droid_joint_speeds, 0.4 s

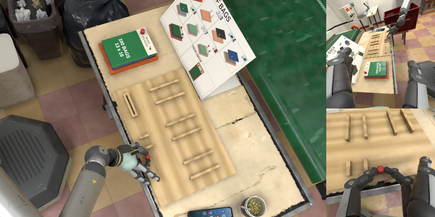R joints 84 83 -127 123 -5 -52 -163, 501 -437 809, 68 -25 -69, -29 -96 6, 12, tips 0 -16 145, 23 91 138, 0 14 146, -23 90 139. L joints 72 56 -52 94 -66 41 121, 566 138 1129, 2 -91 -41, -93 14 -35, 126, tips 0 76 145, 23 -74 147, 0 -74 147, -23 -74 147. Torso joints 701. Base. Camera 281 -617 2013, 29 24 -93, 82 -56 12

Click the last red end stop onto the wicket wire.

[0.00, 0.01, 0.01, 0.01, -0.02, 0.00, 0.01, 1.00, 0.000, 0.000, 0.000, 0.000, -0.004, 0.002, 0.000, 0.000, 0.000, 0.000, -0.011, 0.007, 0.00, 0.00, 0.00, 0.00, 0.00, 0.00, 0.00, 0.00, 0.000, 0.000, 0.000, 0.000, 0.000, 0.000, 0.000, 0.000, 0.000, 0.000, 0.000, 0.000, 0.000, 0.000, 0.000, 0.000]
